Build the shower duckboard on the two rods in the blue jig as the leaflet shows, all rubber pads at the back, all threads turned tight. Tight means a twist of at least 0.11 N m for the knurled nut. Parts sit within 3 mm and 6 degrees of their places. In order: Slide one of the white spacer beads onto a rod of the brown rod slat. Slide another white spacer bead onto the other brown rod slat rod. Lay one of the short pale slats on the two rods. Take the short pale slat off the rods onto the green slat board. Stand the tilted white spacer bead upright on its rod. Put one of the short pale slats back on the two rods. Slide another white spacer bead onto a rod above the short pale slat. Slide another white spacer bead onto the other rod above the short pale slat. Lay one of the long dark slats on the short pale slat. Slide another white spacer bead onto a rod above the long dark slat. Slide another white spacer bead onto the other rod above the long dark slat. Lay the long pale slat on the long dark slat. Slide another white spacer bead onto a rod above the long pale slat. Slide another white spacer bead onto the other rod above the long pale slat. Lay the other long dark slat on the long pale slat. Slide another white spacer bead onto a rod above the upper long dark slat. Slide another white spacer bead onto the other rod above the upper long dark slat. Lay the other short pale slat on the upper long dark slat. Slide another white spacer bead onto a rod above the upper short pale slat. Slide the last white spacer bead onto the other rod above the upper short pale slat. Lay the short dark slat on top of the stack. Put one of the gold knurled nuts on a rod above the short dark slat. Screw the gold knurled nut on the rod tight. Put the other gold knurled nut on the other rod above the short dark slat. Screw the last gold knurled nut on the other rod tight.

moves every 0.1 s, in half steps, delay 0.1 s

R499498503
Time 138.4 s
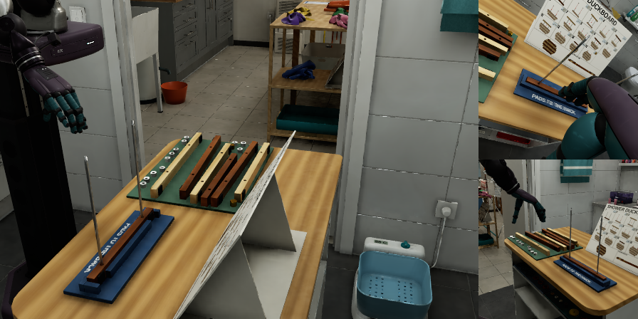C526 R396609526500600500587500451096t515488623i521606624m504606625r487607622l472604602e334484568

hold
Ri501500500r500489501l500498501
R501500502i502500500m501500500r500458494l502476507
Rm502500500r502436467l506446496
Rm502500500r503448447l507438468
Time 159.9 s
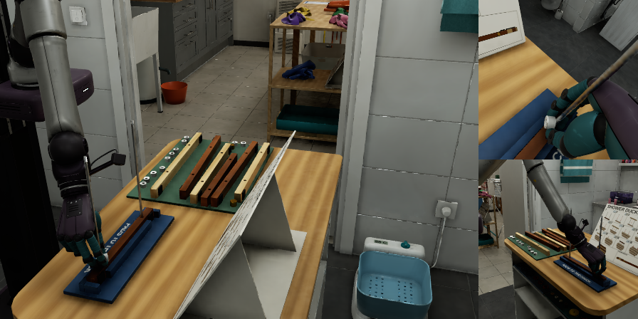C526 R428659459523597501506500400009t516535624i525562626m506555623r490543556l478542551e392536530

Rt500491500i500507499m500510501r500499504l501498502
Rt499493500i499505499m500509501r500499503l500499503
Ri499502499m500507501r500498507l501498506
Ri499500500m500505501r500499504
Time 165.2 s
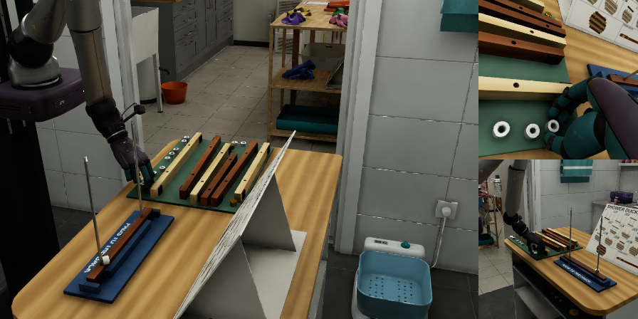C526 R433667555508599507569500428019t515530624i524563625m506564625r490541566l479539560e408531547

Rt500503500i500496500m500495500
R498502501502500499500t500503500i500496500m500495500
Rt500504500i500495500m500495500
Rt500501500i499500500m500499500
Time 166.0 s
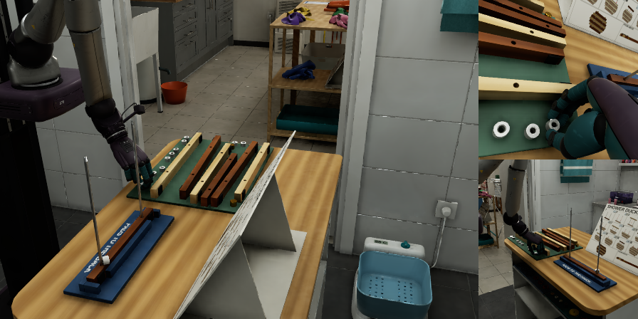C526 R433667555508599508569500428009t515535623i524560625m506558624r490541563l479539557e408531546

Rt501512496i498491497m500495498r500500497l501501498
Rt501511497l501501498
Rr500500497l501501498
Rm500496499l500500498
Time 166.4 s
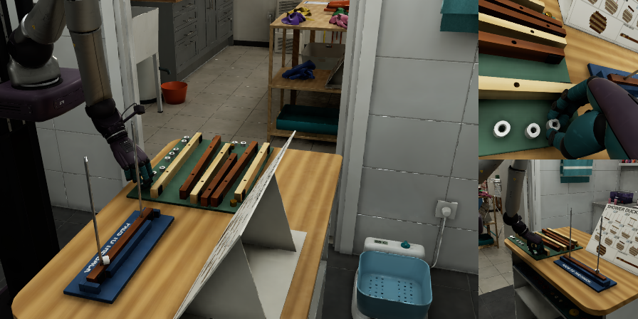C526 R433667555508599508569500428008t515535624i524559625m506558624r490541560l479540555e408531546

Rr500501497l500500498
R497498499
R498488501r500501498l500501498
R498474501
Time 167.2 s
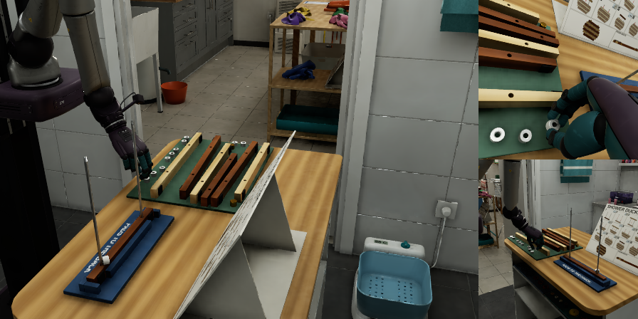C526 R433655554508599508569500428008t515535624i524559625m506558625r490542556l478542551e399518554

R500396460503502497500
R501394446505502496500
R504394437505502496500
R505394432505504496500
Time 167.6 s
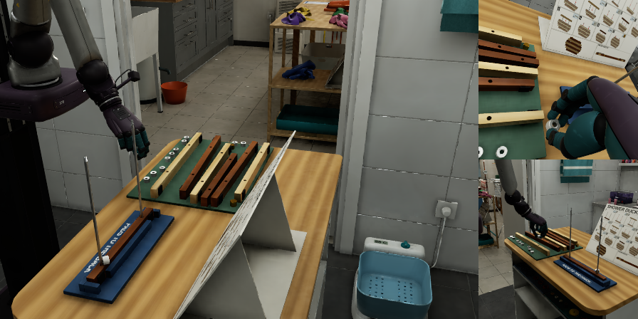C526 R434636545511599510568500427008t515535624i524559625m506558625r490542556l478542551e380502566

R503396428504504494500
R503398427504504494500
R502402420504504494500
R503404418505504496500
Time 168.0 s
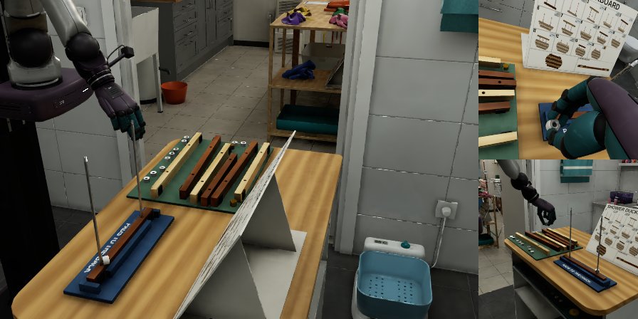C526 R435615530515598513566500425008t515535624i524559625m506558625r490542556l478542551e363497573

R504408413505504496500
R505412411504504494500
R506416408504504494500
R506422408504504494500
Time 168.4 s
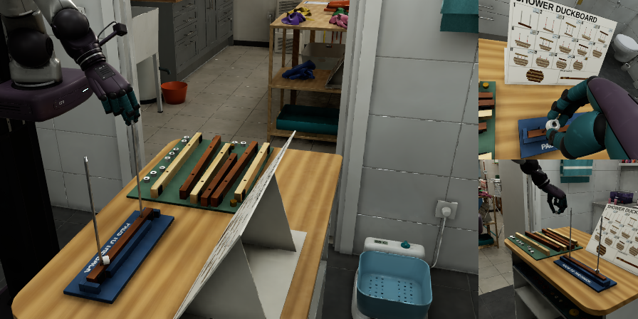C526 R437601516517597515564500423008t515535624i524559625m506558625r490542556l478542551e354497571

R505438417504504494500
R505458432
R502484454
R502504476
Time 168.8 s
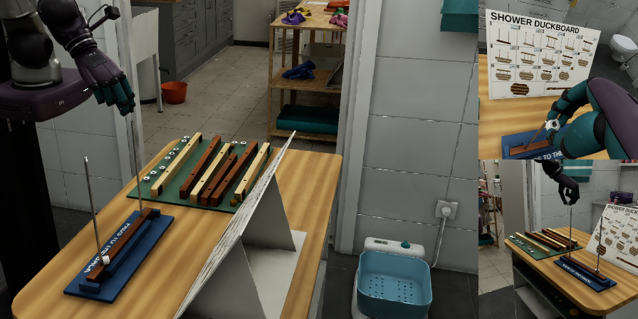C526 R438593502520597516563500422008t515535624i524559625m506558625r490542556l478542551e352499566

R498510490
R499506498499502498500
R498502501
hold
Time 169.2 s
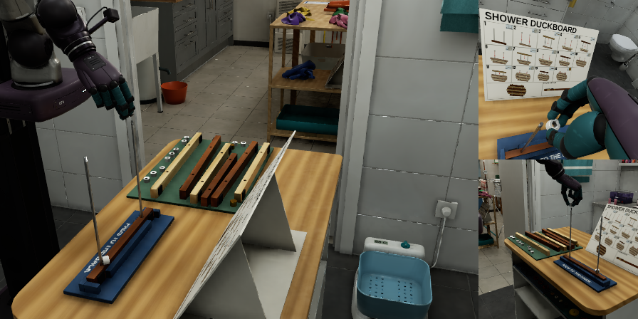C526 R438594502521596516562500422008t515535624i524559625m506558625r490542556l478542551e352499564

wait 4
R499498503
hold
hold
R510502509
R519504512501498502500
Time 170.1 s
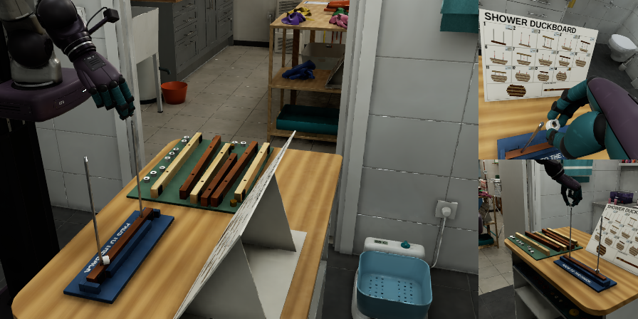C526 R438594502521596516562500422008t515535624i524559625m506558625r490542556l478542551e352499564

R520504514
R512506508
R503508503
R501514502
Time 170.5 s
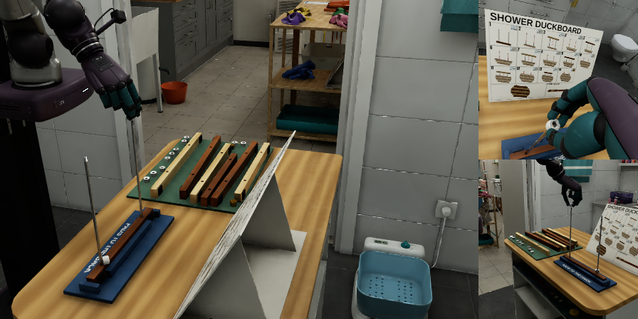C526 R441595504520597517563500422008t515535624i524559625m506558625r490542556l478542551e355499564

R498522501
R498532501t500511496i498491497m500497499r499501499
R499552503
R499572503
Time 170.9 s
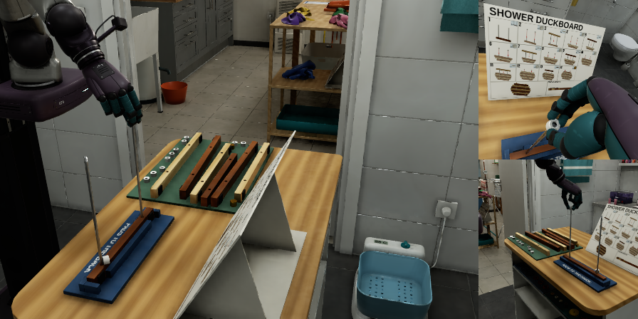C526 R441601504520597517563500422008t514535623i524559625m506558625r490543556l478542551e356501560

R498590501
R499600503
R499606503
R499606503
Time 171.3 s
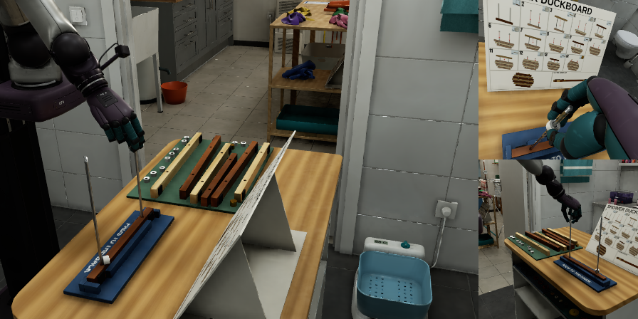C526 R441619503520597517563501422008t514535623i524559625m506558625r489543556l478542551e360507550

R499608503
R499608503
R499608503
R496606501
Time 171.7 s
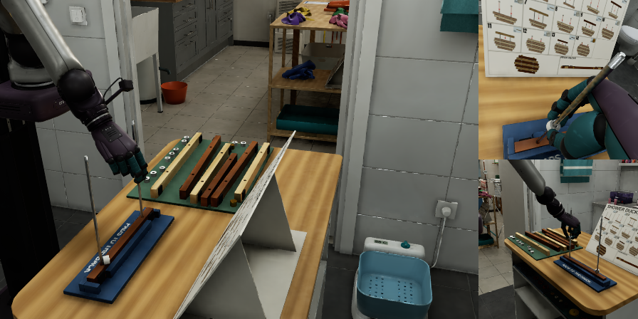C526 R441639503520597517563501422008t514535623i524559625m506558625r489543556l478542551e367517537

R497600503
R499590503
R499570503t503511497
R499546503
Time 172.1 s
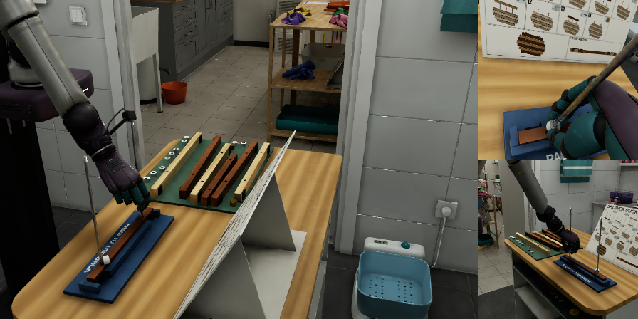C526 R441656503520597517563501422008t514535623i524559625m506558625r489543556l478542551e371529527

R499522503
R499508503
hold
hold
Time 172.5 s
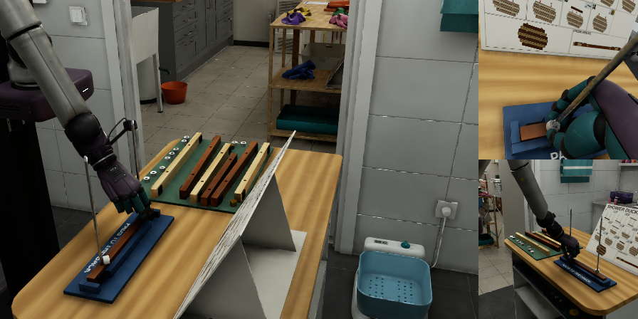C526 R441659503520597516563500422008t515535624i524559625m506558624r489543556l478542551e372531526

R499498503
hold
hold
hold
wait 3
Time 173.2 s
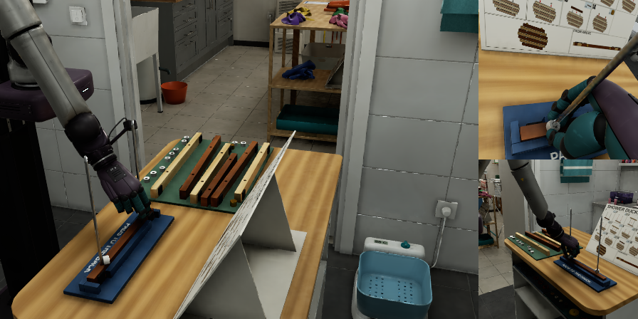C526 R441658503520597516563500422009t514535624i524559625m506558625r489543556l478542551e372531526

hold
Rt501508498i499494498m500498499
Rt500502500i500498500m500499500
Rt500499500i500501500m500501500
Rt500497500i500503500m500504500
Rt500495499i500506499m500507500r500500501
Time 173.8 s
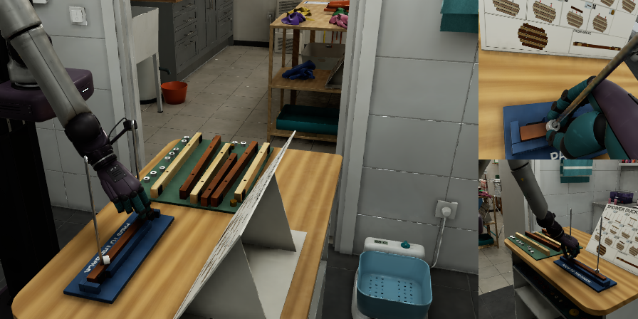C526 R441658503520597517563500422011t514533624i524560626m506559625r489543556l478542551e372531526

Rt501492500i500508500m500510501r500499502l500500503
R498498501t501494500m500509500r500498506l501498505
Rm500508501r500499504l501497506
R496498500i500501500r500499506l500499503
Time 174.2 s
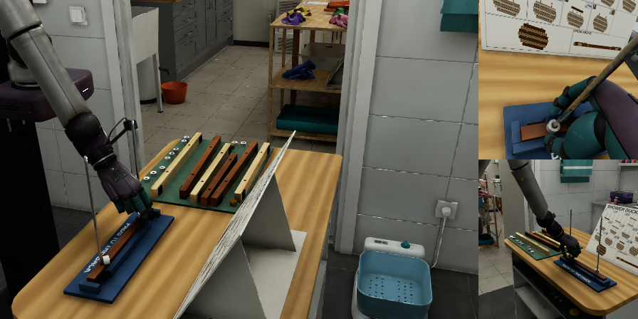C526 R441658504520597517563500422028t515526624i524568625m506569625r490541560l478540556e372531526

R490494495m500502501r500499505l500500502
R479486491m500497500r500498503l500500502
R464474490r500500502l501499503
R452466498498496501500r500500501l501499502
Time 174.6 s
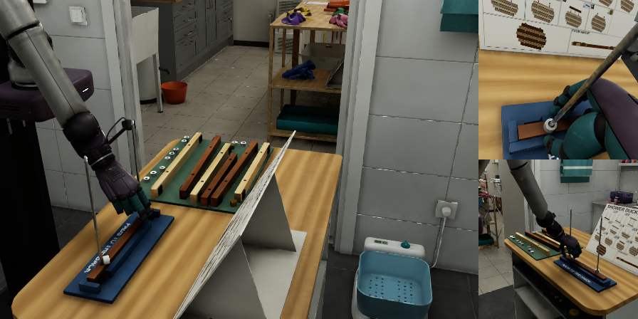C526 R439657502520597516563500422028t515526624i524568625m506570625r490540565l478540558e368530526

R450470527497492503500
R455482562497488503500
R468492597496484506500
R483496615496482506500
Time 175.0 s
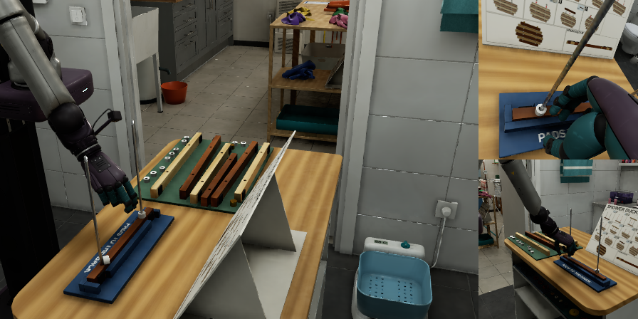C526 R430653511517597516568500427028t515525624i524568625m506568625r490540566l479539560e363524530

R512498619494480507500
R540498613494478507500
R569498600494478507500
R587498585494480507500
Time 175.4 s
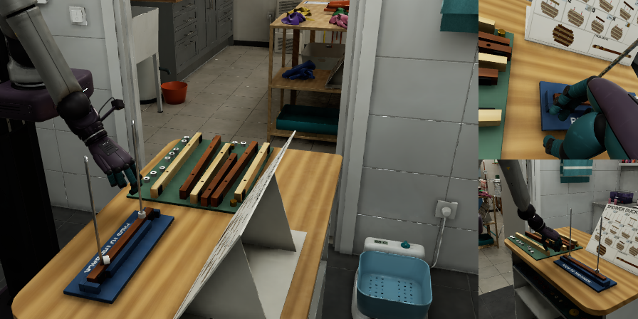C526 R434652529512598514576500435028t515525624i524568625m506568625r490540566l479539560e377519537

R601498571494482507500
R607498565495482504500
R610498561495484504500
R610498561495484504500
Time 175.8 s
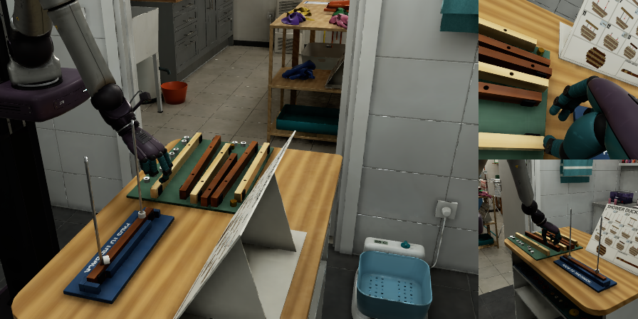C526 R452652542507599512583501444028t515525624i524568625m506568625r490540566l479539560e396519549

R610496561493484505500
R610496561493482503500
R610498561493482503500
R610498561493484503500
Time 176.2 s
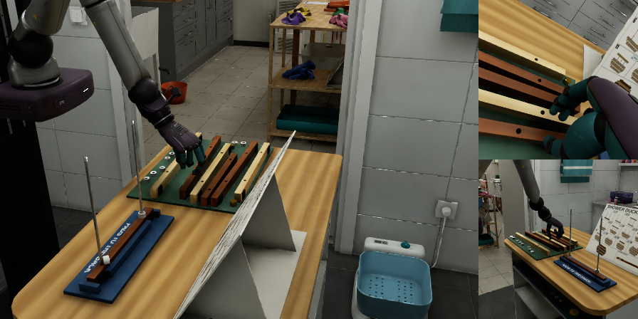C526 R472652553503600508588501453028t515525624i524568625m506568625r490540566l479539560e411521564

R610498561493484503500
R610496561493484503500
R608498560494482502500
R604500557494484502500
